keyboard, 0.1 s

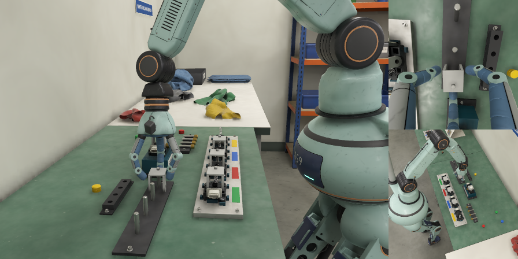R -95 316 748, -1 98 -21, -84 11 53, 53, tips 0 -35 147, 31 18 147, -29 17 146. Base. Camera 364, 0 27 96, 100 2 0

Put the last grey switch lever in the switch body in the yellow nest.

> i1
